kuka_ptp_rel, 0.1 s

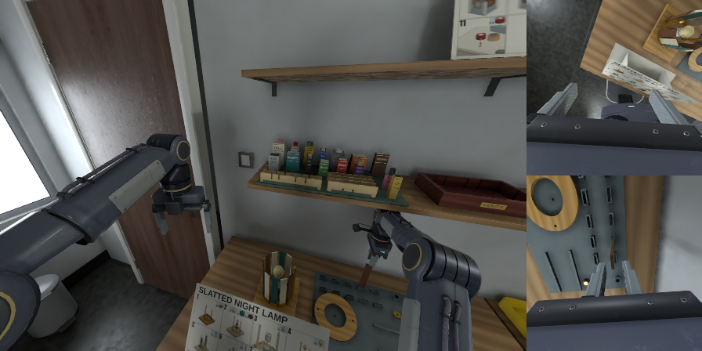R joints 22 48 -7 51 -13 73 -93, 568 -487 962, 0 0 -100, 93 -36 0, 24. L joints -20 19 1 63 -20 104 17, 457 185 1260, 0 0 -100, 0 -100 0, 110. Torso joints 544. Base. Camera 66 -6 1592, 91 -5 -41, -5 -100 0

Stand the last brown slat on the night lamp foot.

; hold
